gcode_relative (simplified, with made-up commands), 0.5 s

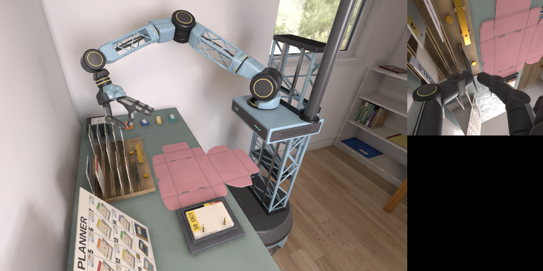R 739 -36 217, -28 33 -90, -91 19 36, 6, tips 0 -16 176, 30 125 157, 0 13 178, -30 122 159. Base. Camera 728 865 717, -31 -78 -55, -94 35 3

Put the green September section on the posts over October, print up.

G91 G1 X41.8 Y-107.1 Z7.4 A-8.9 B-9.5 C12.6 S6.3
